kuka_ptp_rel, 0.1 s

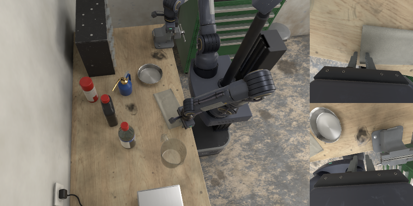R joints -94 -29 -57 112 -39 98 49, 302 -248 187, 0 0 -100, -11 -99 0, 24. L joints -34 5 -39 134 -20 41 22, 295 235 13, 2 -7 -100, 22 -97 7, 24. Torso joints 491. Camera 545 683 1143, -9 -46 -88, -99 15 2

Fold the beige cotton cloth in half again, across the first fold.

L: PTP_REL {A1 -0.13, A2 0.04, A3 0.02, A4 -0.01, A5 -0.18, A6 0.06, A7 0.31}
